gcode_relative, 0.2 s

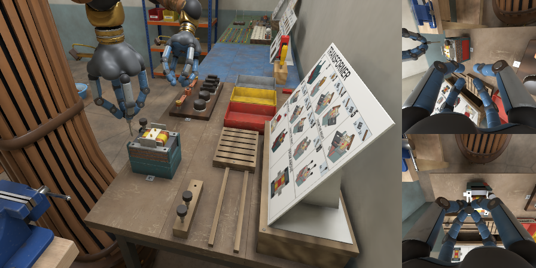R 415 -109 223, 1 -1 -100, 64 77 0, 19, tips 0 -19 178, 20 0 179, 0 19 178, -18 0 179. L 442 173 205, 6 -70 -71, -75 44 -50, 35, tips 0 28 179, 27 0 179, 0 -28 179, -28 0 178. Base. Camera 788 -573 542, -27 77 -58, 95 32 0

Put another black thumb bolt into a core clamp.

T1 G91 G1 X-0.9 Y-0.5 Z-14.1 A0.0 B0.0 C0.0 S4.1
T2 G91 G1 X0.6 Y-0.1 Z-0.3 A0.0 B0.0 C0.0 S36.0
